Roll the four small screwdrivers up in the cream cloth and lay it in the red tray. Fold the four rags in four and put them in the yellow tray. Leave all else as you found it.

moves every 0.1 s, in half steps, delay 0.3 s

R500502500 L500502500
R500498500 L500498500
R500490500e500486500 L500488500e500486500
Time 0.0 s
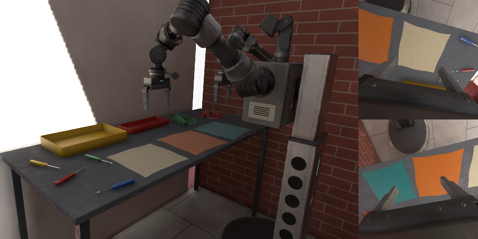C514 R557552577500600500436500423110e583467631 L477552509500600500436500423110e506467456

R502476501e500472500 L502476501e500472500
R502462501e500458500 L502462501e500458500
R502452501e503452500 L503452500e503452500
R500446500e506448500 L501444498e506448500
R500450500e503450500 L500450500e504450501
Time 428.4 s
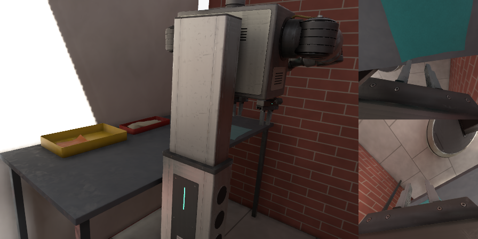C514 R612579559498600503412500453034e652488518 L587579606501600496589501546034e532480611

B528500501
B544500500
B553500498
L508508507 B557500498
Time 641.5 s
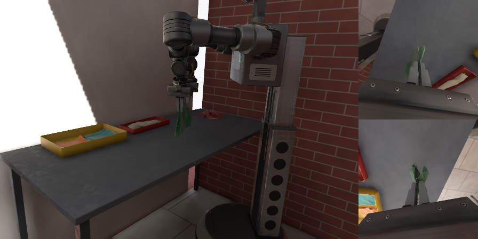C514 R509563566498600490597500474006e496473629 L503563544505598520403500526005e496477475

B481499580
L503502500 B481498584
R501502498 B480498585
B480498585
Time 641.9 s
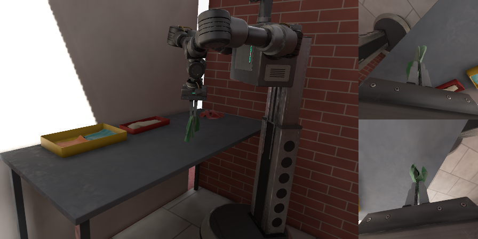C514 R520563547500600490600500495006e494473607 L519563524501598520400500505005e525477456

B480498584
B482498582
B482498579
B483498573
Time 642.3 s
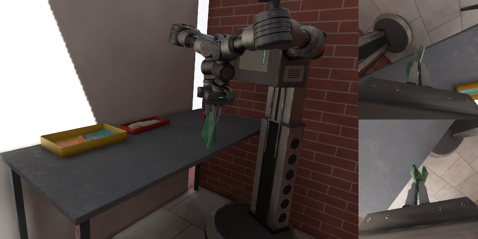C514 R541563525502600491598500522006e500473573 L546563503495598520403500478005e575477438

B484499569
B486499563
B487499555
R497502503 B489499547
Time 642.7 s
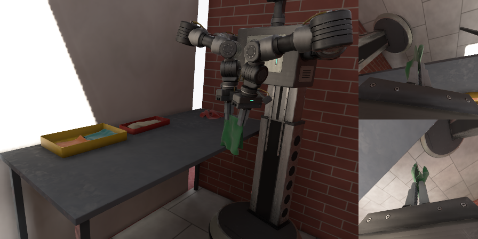C514 R558563514504600491591500541006e507473556 L567563494491598519409500459005e604477436

B491499538
L496502502 B494499530
B496499520
R497502500 B498499510
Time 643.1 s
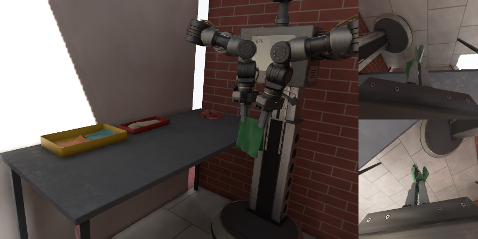C514 R573563509505600492584500554006e517473540 L585563489488598517416499446005e632477438

L497502500 B503499503
R496502502 B510499501
B520499502
B528500504
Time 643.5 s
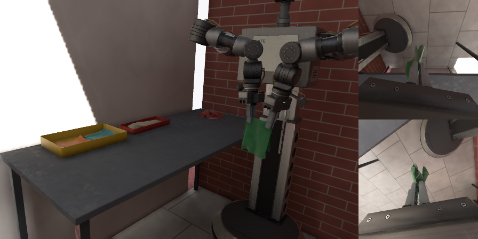C514 R577563507506600492582500558006e521473535 L590563488488598516419499442005e642477440

B537500506
B545500507
B552500505
B558501506
